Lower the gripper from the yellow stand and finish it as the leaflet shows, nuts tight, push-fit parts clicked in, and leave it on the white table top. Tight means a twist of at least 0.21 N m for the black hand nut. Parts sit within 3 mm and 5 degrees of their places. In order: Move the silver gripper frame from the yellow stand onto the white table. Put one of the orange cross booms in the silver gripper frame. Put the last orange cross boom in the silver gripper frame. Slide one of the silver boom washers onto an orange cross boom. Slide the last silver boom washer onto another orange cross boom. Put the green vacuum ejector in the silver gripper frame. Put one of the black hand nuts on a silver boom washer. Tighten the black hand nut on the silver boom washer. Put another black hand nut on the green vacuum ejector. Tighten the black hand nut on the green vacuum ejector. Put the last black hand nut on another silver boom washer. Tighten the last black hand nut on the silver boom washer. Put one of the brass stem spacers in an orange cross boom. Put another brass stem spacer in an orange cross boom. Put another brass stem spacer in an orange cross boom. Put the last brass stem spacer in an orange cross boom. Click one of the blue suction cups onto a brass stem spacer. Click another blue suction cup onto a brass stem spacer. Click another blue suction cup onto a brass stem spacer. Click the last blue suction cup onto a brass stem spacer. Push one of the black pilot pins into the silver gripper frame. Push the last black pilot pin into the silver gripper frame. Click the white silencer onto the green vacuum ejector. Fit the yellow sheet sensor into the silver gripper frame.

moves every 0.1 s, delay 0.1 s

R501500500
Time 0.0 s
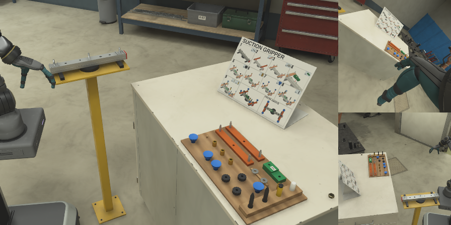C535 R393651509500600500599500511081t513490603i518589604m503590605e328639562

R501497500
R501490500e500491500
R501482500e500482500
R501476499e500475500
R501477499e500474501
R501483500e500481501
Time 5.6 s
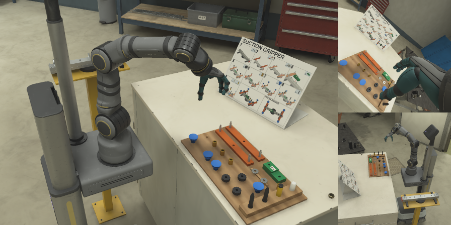C535 R538653495500600500586500552066t513500604i518579605m503578605e453629516

R531548540500487500500t500516501i500489501m500495500
R531548540500487500500t500503500i500499500m500499500
R529547543500486500500t500497500
R526546546500485500500m500502500
R520542551500484499500
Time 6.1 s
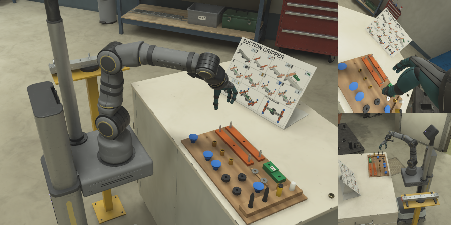C535 R551674513499600500573501568058t513505605i518576606m503576605e460630515

R513538556500483499500
R506532561500482499500
R500526563500482500500
R493520565500481500500
R486514566501481500500
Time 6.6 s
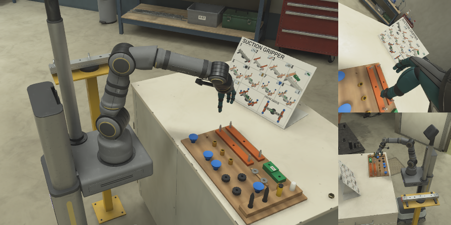C535 R555689538500600499553501585062t513502605i518577606m503577605e466631516

R481509566501481500500
R476505565501482500500
R473501563500482500500
R469497562500482500500
R466494560500482500500
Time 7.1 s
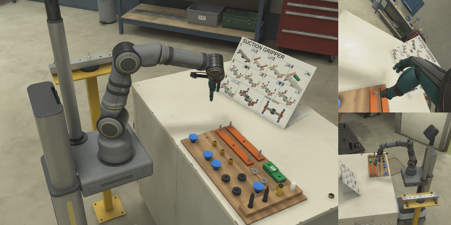C535 R545692567500600499528501596062t513502605i518577606m503577605e467631520

R463491558501482500500
R460489555501482500500
R457486552501483500500
R454483548500484500500
R452481546500484501500
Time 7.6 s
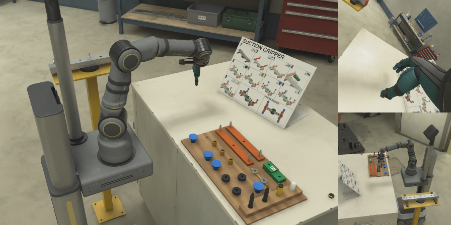C535 R528688591500600500502500600062t513502605i518577606m503577605e465631523

R450481544500485502500
R449482542500486502500
R447484540500488503500
R445486539500489504500
R444488537500490506500
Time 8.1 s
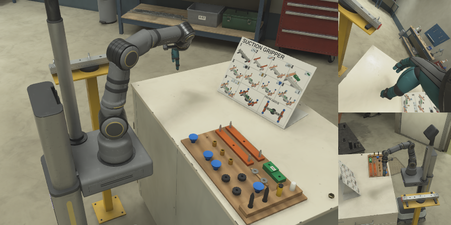C535 R505680610498600499481501598062t513502605i518577606m503577605e463631526

R443491535499491507500
R442493533499493508500
R440496532499495508500
R439498530499496509500
R438500529498497510500
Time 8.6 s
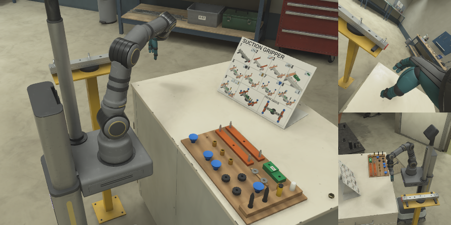C535 R479677625488599496470500595062t513502605i518577606m503577605e465632531

R438501528498498511500
R438502527498499512500
R438502527498499512500e509509522
R439502527498498511500
R439502527498498511500
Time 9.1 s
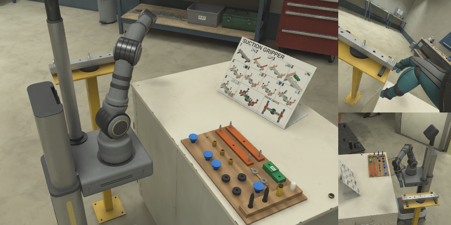C535 R451678637473596492467499594062t513502605i518577606m503577605e468635540

R439503526498498511500
R440503525498499511500
R444505524498499510500
R456512519499499508500
R469520514499499506500
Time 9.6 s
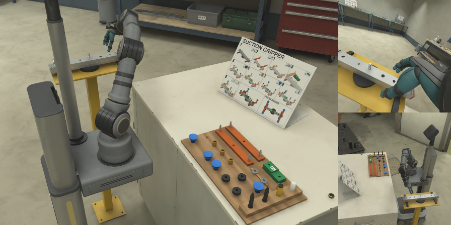C535 R425679648459590487465498594062t513502605i518577606m503577605e466642554

R484524507
R493523503
R499516500
hold
R501502499
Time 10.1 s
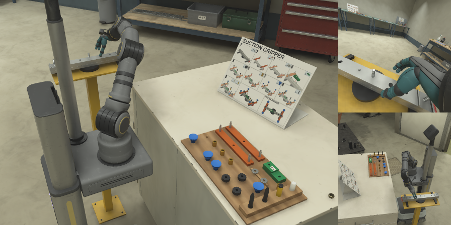C535 R418688651455588486464497593062t513502605i518577606m503577605e467645557

hold
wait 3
R502498499
hold
hold
hold
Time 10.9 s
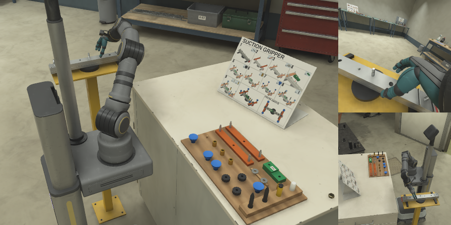C535 R419688651455588486464497593062t513502605i518577606m503577605e467644557

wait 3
R503507500500501500500
R505515501
R505522501
R504525501
R502525500
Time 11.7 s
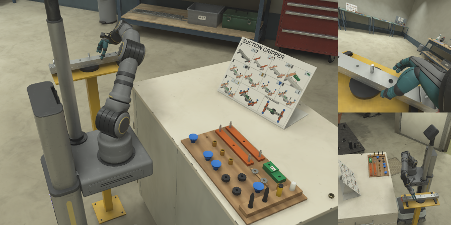C535 R420694651455588486465497594062t513502605i518577606m503577605e468646558

R502524499
R501521499
R501516499
R501509499
hold
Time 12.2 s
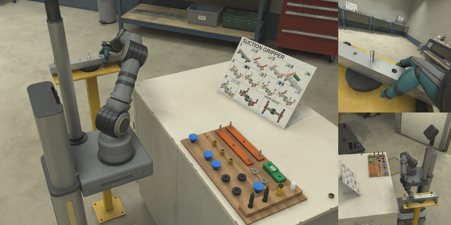C535 R420703651455588486465497594062t513502605i518577606m503577605e470648559

R501501499
Rt500501500i500498500m500497500
Rt500503500i500496500m499495500
Ri500496500
Rt500503500i500496500m499495501
Rt500503500i500496500m500495501
Ri500496500m500495500
Rt500503500i500495500
Rt500503500i500495500m499495500
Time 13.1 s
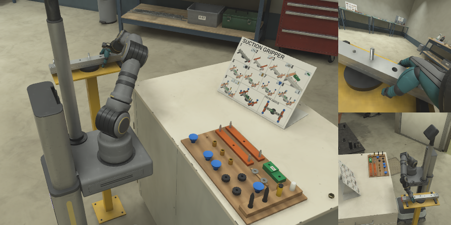C535 R420703651455588487465496594051t513507605i518569606m504572605e470648559

Rt500503500i500495500m499495500
Rt500503500i500495500
Rt500504500i500494500m499495500
Ri500494500m500495500
Rt500504500i500500499m500495500
Rt500505500m500495500
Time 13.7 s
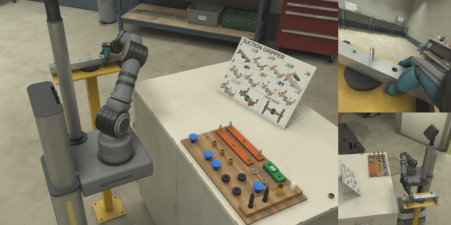C535 R420703652455588487465496594039t513513605i518562606m504567605e470648559

Rm499495500
Rt500505499m499495500
Rt500500499i500501500m499495500
Rm500495500
Rm500495500
Rm500495500
